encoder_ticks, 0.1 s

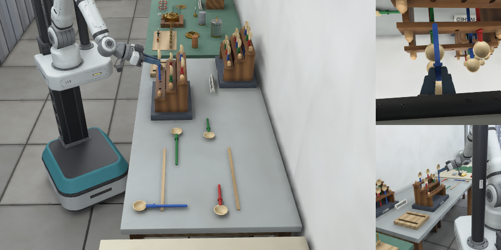R joints -8 22 115 93 54 -133, 590 257 1109, 32 86 -40, -94 34 -1, 10. Torso joints 517. Base. Camera 2025 -464 1969, -68 42 -60, 52 85 0
1956,2299,3359,3112,2663,537,10,517,0,0,2048

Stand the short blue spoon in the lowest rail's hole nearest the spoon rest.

1956,2321,3368,3132,2667,502,0,517,0,0,2048
